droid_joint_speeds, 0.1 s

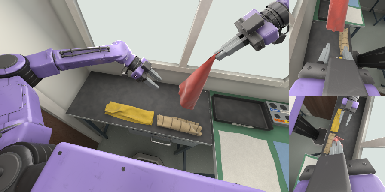R joints 133 48 62 88 6 -104 -48, 483 -159 1218, -19 58 -79, 91 41 8, 2. L joints 96 49 77 104 -27 -56 -49, 475 30 1030, -10 -78 -61, -99 12 1, 43. Torso joints 776. Base. Head 12 58. Camera 118 14 1478, 52 11 -85, 21 -98 0

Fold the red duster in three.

[-0.03, -0.14, 0.04, -0.11, 0.24, -0.42, -0.15, 1.00, -0.19, 0.07, 0.09, 0.05, 0.13, 0.09, -0.26, 0.54, 0.000, 0.000, 0.000, 0.00, 0.00, 0.00]
